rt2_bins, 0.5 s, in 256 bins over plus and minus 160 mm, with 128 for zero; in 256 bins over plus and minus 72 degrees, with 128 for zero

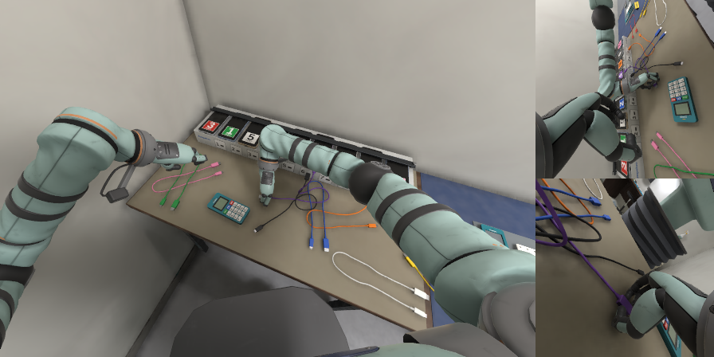R 470 -64 759, 3 10 -99, -97 25 0, 5, tips 15 28 89, 15 53 90, 6 37 59. L 469 128 966, 41 7 -91, -17 98 0, 18, tips 14 -18 91, 14 -60 92, 5 -37 63. Base. Head -9 46. Camera 152 -11 1330, 57 -10 -82, -15 -99 2

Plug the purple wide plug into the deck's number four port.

0 128 128 161 128 128 128 255 129 130 127 128 128 128 128 128 126 128 128 128 128 128 128 199 128 128 128 128 128 128 128 128 128 128 128 128 128 128
